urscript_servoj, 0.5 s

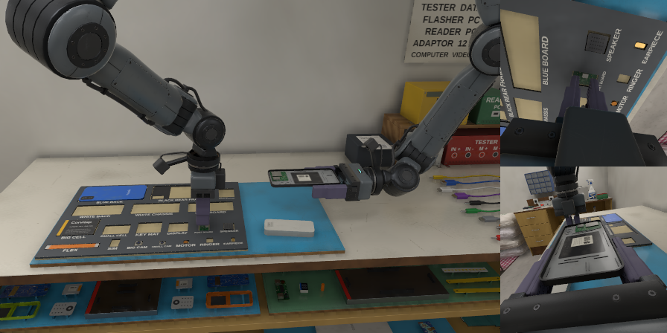R joints -12 18 -35 49 -55 52 137, 158 -37 100, 37 93 0, 93 -37 5, 77. L joints -2 39 -54 94 -31 -56 -24, 218 212 41, 4 3 -100, -93 37 -2, 14. Torso joints 692. Base. Camera -499 472 499, 81 -42 -40, -46 -89 1
servoj([-0.2145, 0.3059, -0.6059, 0.8542, -0.9552, 0.9046, 2.3988]) # right
rq_move(46) # right
servoj([-0.0411, 0.6845, -0.9452, 1.6426, -0.5492, -0.9771, -0.4203]) # left
rq_move(217) # left
set_torso([0.692])
set_base([0.000, 0.000, 0.0000])

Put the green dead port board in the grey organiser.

servoj([-0.2086, 0.3421, -0.6193, 0.9495, -0.8620, 0.8774, 2.2054]) # right
rq_move(84) # right
servoj([-0.0183, 0.7860, -1.2751, 1.7954, 0.1681, -0.8639, -0.7188]) # left
rq_move(136) # left
